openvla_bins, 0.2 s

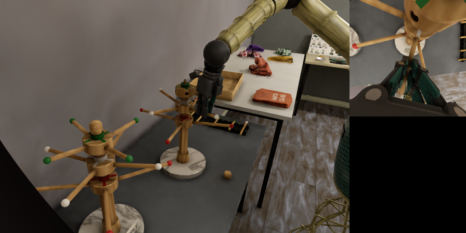R 112 -22 955, -11 81 57, 77 -29 57, 10. Camera 756, 2 -88 -47

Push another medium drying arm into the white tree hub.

124 127 133 128 128 128 1
